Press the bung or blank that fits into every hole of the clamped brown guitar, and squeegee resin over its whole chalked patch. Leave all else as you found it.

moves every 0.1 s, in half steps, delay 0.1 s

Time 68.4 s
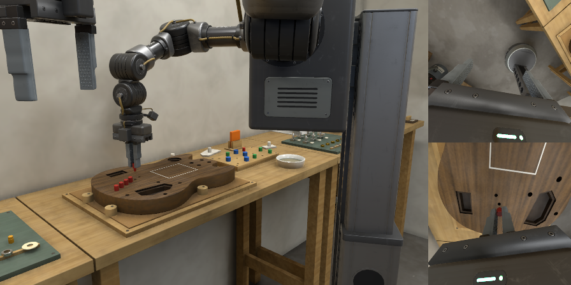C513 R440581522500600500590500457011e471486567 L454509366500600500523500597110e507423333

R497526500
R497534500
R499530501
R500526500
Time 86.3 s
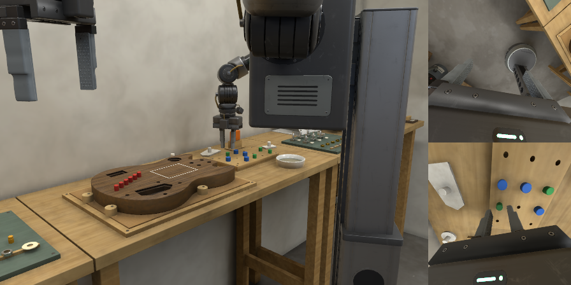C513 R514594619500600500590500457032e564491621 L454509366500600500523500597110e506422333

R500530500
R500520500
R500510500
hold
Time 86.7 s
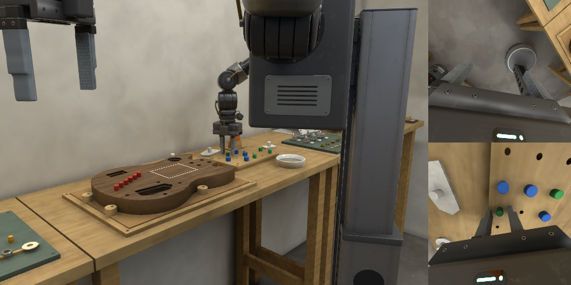C513 R514600619500600500590500457032e561492621 L454509366500600500523500597110e506422333

hold
R500498500500500500475
hold
hold
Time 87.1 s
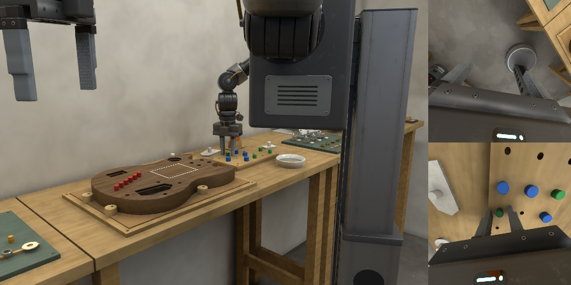C513 R514601619500600500590500457027e561492621 L454509366500600500523500597110e506422333

hold
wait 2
R500484500
R499464499
R497440497
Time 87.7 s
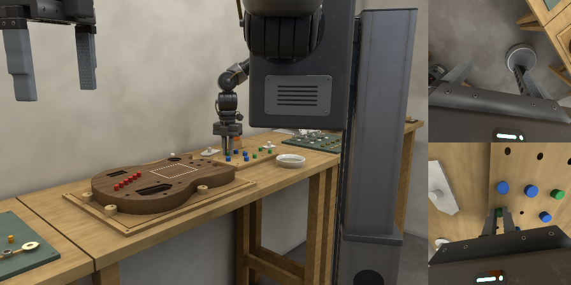C513 R514601619500600500590500457014e562492621 L454509366500600500523500597110e506422333

R495428488
R481422463500500500500
R464428435
R450448413
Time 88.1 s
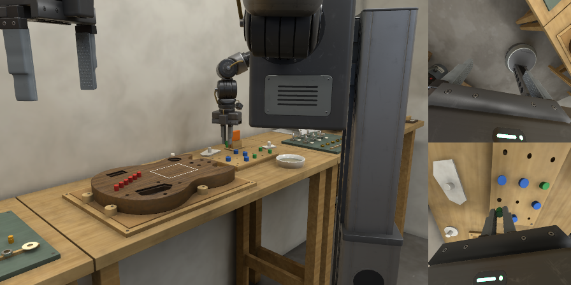C513 R512587617500600500590500457014e566490621 L455509366500600500523500597110e506422333

R442468401e422486502 Le501500501
R440486396e404486500
R439492394e390488493
R443498393e385494484
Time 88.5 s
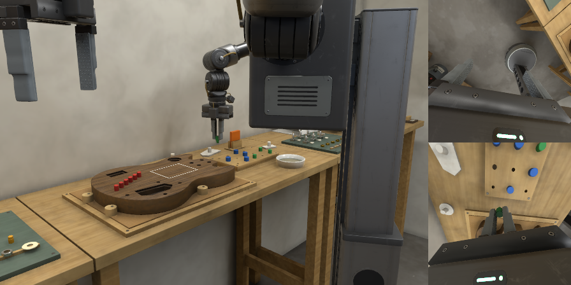C513 R502579598500600500590501457014e553487621 L454509366500600500523500597110e507422334

R441500394e380496476
R441500394e376498465
R441500394e378502461
R440500393e377500451
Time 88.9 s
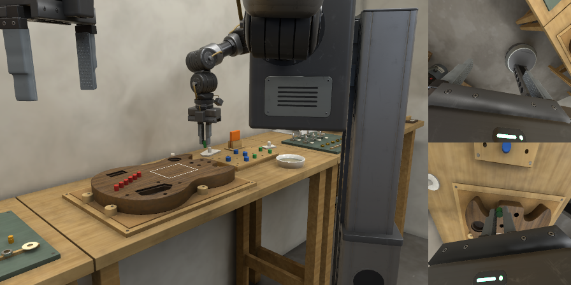C513 R490579578500600500590500457014e529486617 L454509366500600500523500597110e507422334

R441500394e379498439
R441500394e380490427
R441500394e385484418
R441500394e392486411
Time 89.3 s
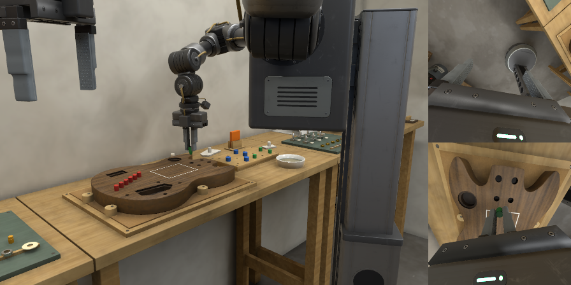C513 R479579557500600500590500457014e505486606 L454509366500600500523500597110e507422334

R443498396e405494411
R441496394e415496410
R443502396
R441500394
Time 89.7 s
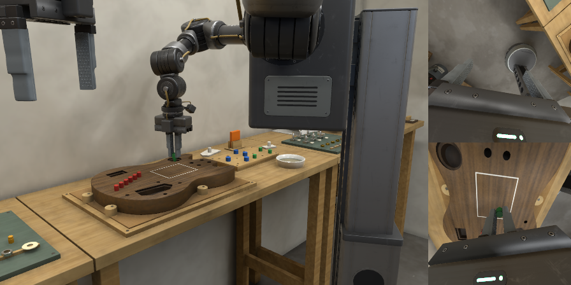C513 R467579536500600500590500457014e485484588 L454509366500600500523500597110e507422334

R441500394
R443500396
R441500397
R441500397e457502397
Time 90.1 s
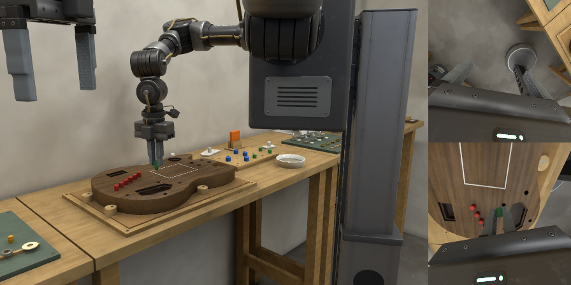C513 R456579516500600500590500457014e472485568 L454509366500600500523500597110e507422334

R445500402e464486396
R454500415e473476403
R462500430
R474506456
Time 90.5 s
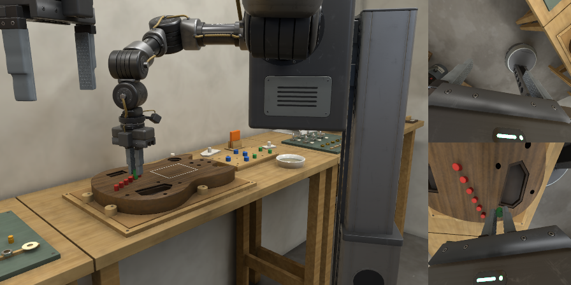C513 R445579496500600500590500457014e465484547 L454509366500600500523500597110e507422334

R486512475
R493510493
hold
hold
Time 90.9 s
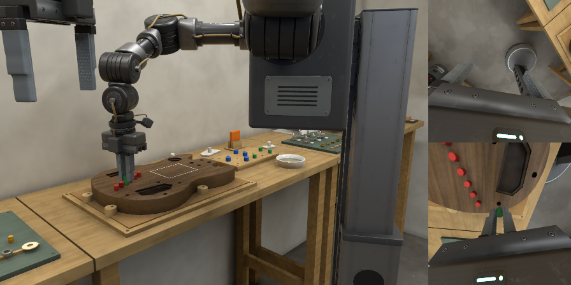C513 R441581490500600500590500457014e463485540 L454509366500600500523500597110e506422333

R501500499
hold
R500508500
R499522501
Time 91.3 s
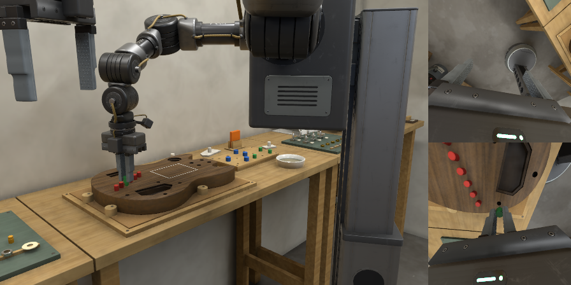C513 R441581490500600500590500457014e463485540 L454509366500600500523500597110e506422333

R499532501
R500534500
R500528500
R500526500
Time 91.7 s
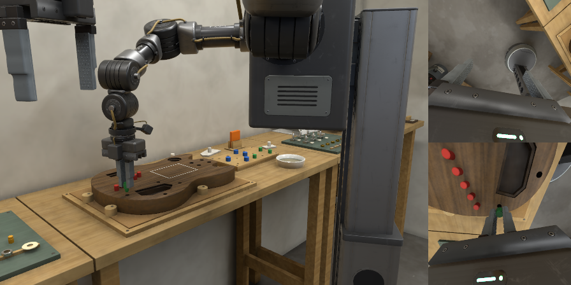C513 R441586490500600500590500457014e463489539 L454509366500600500523500597110e506422333

R501524501
R500524500
R500526500
R500530500
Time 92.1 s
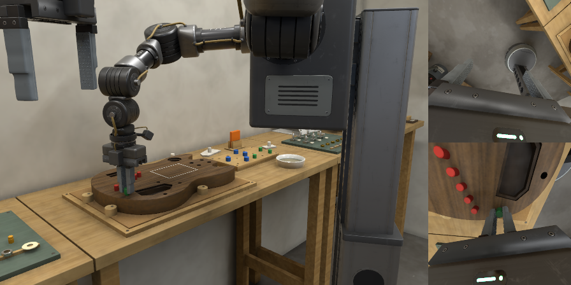C513 R441589490500600500590500457014e463491538 L455509366500600500523500597110e506422333

R500528500
R500528500
hold
hold
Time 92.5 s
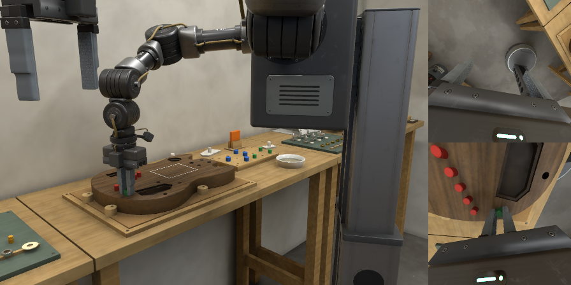C513 R441591490499600500590501457014e463492538 L455509366500600500523500597110e506422333

R501512499
R501500499
R501498499
R501496499500500500510
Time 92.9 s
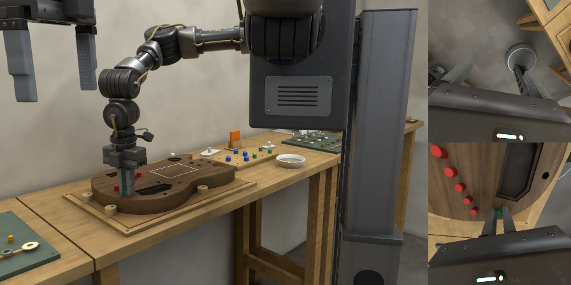C513 R441591490500600500590500457014e463492539 L454509366500600500523500597110e506422333

hold
hold
R500500500
R499498501
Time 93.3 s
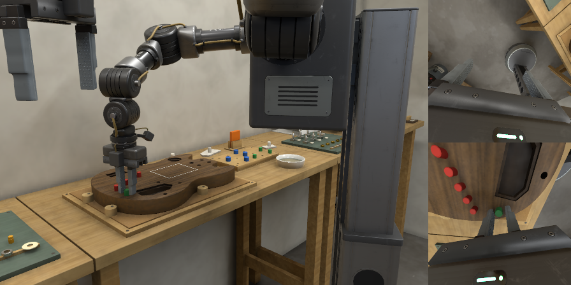C513 R441590490499600500590501457024e463492538 L455509366500600500523500597110e507422333

R499482501e499478499
R504464504 Le500504500
R521458524
R544466549500500500508
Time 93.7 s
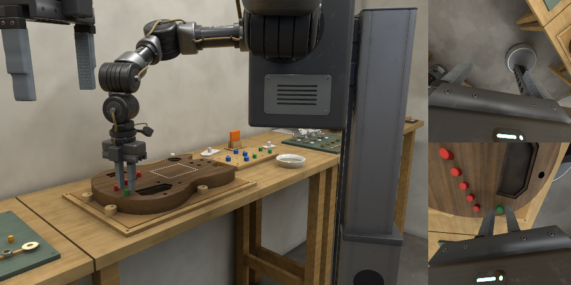C513 R441586490499600500590501457024e463488539 L454509366500600500523500597110e506422333

R560476577
R571490589e527488597
R576496595e532486600
R576498593
